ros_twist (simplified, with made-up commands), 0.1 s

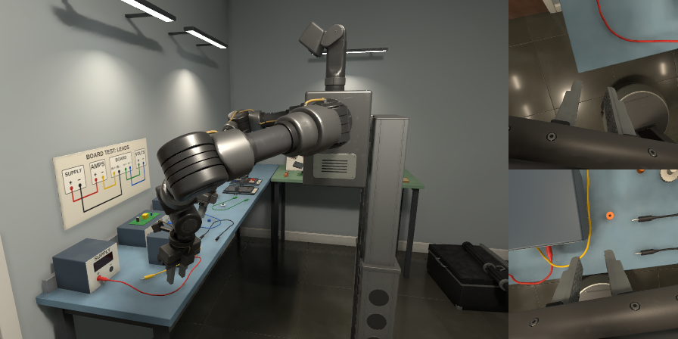R 563 -61 158, 29 2 -96, 7 -100 0, 30. L 475 330 138, 27 -17 -95, -44 -90 3, 30. Base. Camera 75 1040 630, 22 -95 -22, -97 -23 -1

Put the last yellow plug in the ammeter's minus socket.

right_twist: {linear: {x: 0.000, y: 0.000, z: 0.000}, angular: {x: 0.00, y: 0.00, z: 0.00}}
right_gripper: {position: 0.030}
left_twist: {linear: {x: 0.188, y: -0.153, z: -0.067}, angular: {x: -0.11, y: 0.12, z: 0.93}}
left_gripper: {position: 0.030}
cmd_vel: {linear: {x: 0.000, y: 0.000}, angular: {z: 0.00}}
